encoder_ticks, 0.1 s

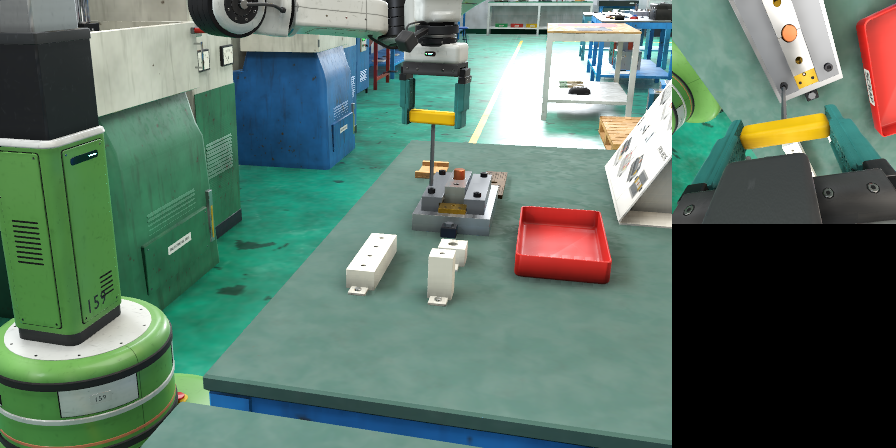R joints -51 82 77 115 -88 -105 -141, 713 -34 187, 0 0 -100, 98 -20 0, 83. Torso joints 390. Base. Camera 911 -1238 398, -28 91 -31, 96 29 -1
1473,2986,2929,3352,1044,856,442,83,390,0,0,2048

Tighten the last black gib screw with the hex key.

1473,2985,2930,3350,1047,857,447,73,390,0,0,2048
